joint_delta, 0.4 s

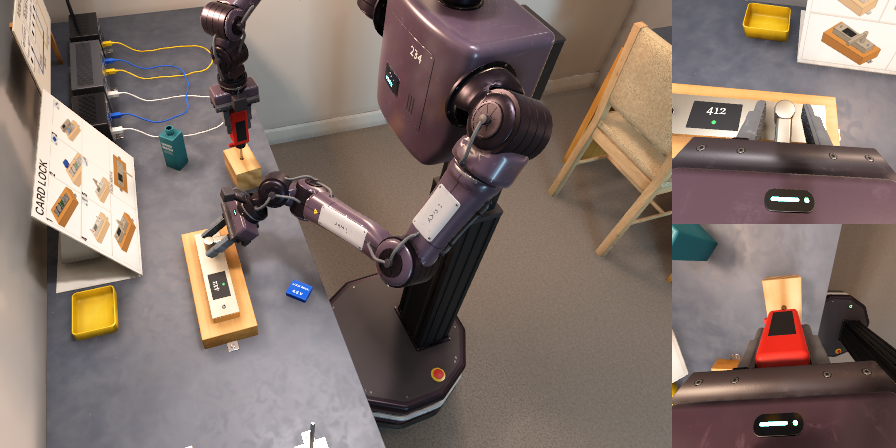R joints 103 75 -123 114 -70 -5 31, 382 -356 186, 0 0 -100, -99 -11 0, 42. L joints 27 6 -78 79 43 -58 -143, 530 -70 102, 77 -3 -64, -4 -100 0, 44. Torso joints 861. Base. Camera 579 703 1066, -27 -58 -77, -93 36 5

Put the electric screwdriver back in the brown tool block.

R457492511482528487489490 L500500500499500501501500 T501 B500500500
